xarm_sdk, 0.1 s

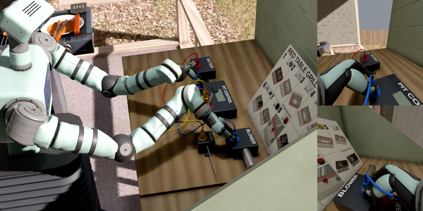R 715 -198 953, 72 0 -70, -2 -100 -1, 1, tips 15 31 104, 14 52 105, 6 37 53. L 668 128 978, 70 0 -71, 1 -100 1, 6, tips 13 -26 104, 13 -53 105, 5 -37 62. Base. Camera 392 -1287 1936, 6 80 -60, 99 -13 -8
right.set_servo_cartesian([715.0, -197.9, 953.2, -179.0, -45.7, -1.7])
right.set_gripper_position(15)
right.move_thumb(14.6, 30.6, 103.6)
right.move_index(13.6, 51.9, 105.2)
right.move_middle(5.6, 37.4, 52.8)
left.set_servo_cartesian([667.5, 127.8, 978.5, 179.4, -44.7, 1.0])
left.set_gripper_position(63)
left.move_thumb(13.0, -26.0, 104.5)
left.move_index(13.3, -52.6, 105.4)
left.move_middle(5.3, -36.6, 62.1)
base.move(0.0, 0.0, 0.0)

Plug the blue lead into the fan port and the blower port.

right.set_servo_cartesian([719.0, -196.4, 943.5, -178.5, -45.2, -1.9])
right.set_gripper_position(0)
right.move_thumb(19.0, 66.7, 80.9)
right.move_index(21.3, 14.2, 81.1)
right.move_middle(5.5, 37.5, 52.7)
left.set_servo_cartesian([669.6, 128.0, 975.1, 179.5, -44.6, 1.0])
left.set_gripper_position(39)
left.move_thumb(13.0, -25.0, 104.5)
left.move_index(13.3, -47.6, 105.4)
left.move_middle(5.3, -36.7, 62.2)
base.move(0.0, -0.2, 0.0)
